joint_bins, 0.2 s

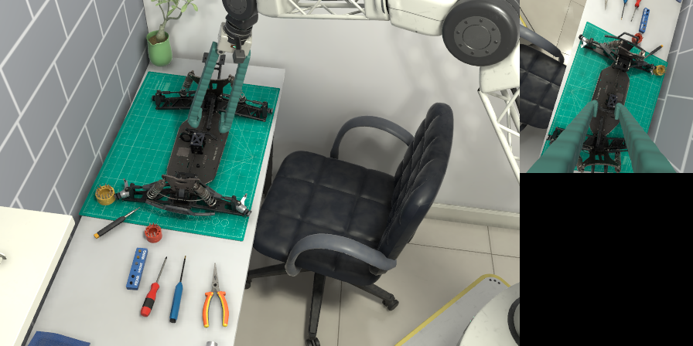R joints -22 32 76 8 58 54, 982 432 869, 17 20 -96, 56 79 26, 55. Torso joints 191. Camera 10 990 1958, 52 -39 -76, -59 -80 1

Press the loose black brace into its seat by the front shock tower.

127 131 121 121 137 191 70 128
